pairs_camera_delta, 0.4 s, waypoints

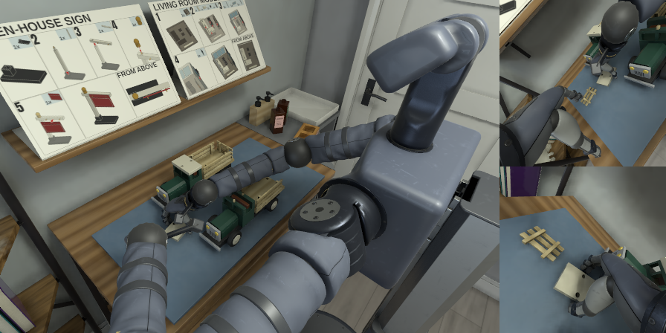R -238 199 996, -5 77 63, -89 -32 32, 73, tips 15 3 124, 24 91 126, 7 91 125, -10 40 66, -21 39 59. L -234 226 746, -4 77 64, 48 58 -66, 96, tips 15 11 123, 23 -104 125, 7 -106 126, -10 -40 66, -21 -39 59. Base. Camera 820, 5 -77 -63

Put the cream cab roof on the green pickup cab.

R: position x=+0 y=+0 z=+0 rotation rx=+0.0 ry=-0.1 rz=+0.1 grip=-24 thumb thumb_x=+1 thumb_y=+17 thumb_z=-1 index index_x=+0 index_y=-9 index_z=+0 middle middle_x=-1 middle_y=-9 middle_z=-1 ring ring_x=+0 ring_y=+0 ring_z=-2 little little_x=+1 little_y=+0 little_z=-3 | L: position x=+0 y=+0 z=+0 thumb thumb_x=+0 thumb_y=+0 thumb_z=+0 index index_x=+0 index_y=-1 index_z=+0 middle middle_x=+0 middle_y=+1 middle_z=+0 little little_x=-1 little_y=+0 little_z=+0 | base forward=+0 left=+0 turn_left=+0.0
